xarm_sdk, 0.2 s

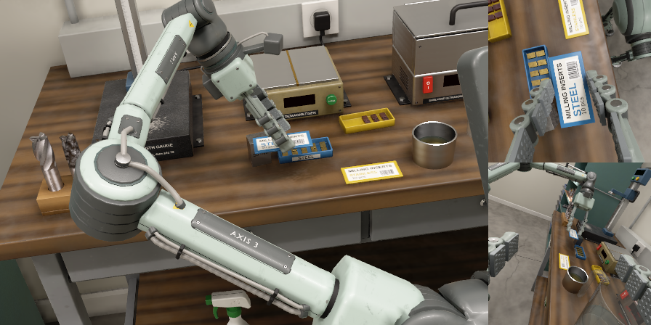R 391 -120 221, 13 99 -7, 98 -11 19, 116. L 515 304 90, 0 -47 -88, -100 1 0, 44. Camera -320 373 627, 82 0 -58, -8 -99 -11
right.set_servo_cartesian([391.0, -120.4, 220.7, 110.5, -78.5, 152.6])
right.set_gripper_position(850)
left.set_servo_cartesian([515.3, 304.1, 90.4, 179.8, -28.2, -90.3])
left.set_gripper_position(321)

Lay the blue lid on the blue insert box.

right.set_servo_cartesian([391.0, -120.3, 220.7, 110.5, -78.5, 152.6])
left.set_servo_cartesian([523.3, 298.5, 90.5, 179.8, -28.2, -90.3])
left.set_gripper_position(255)
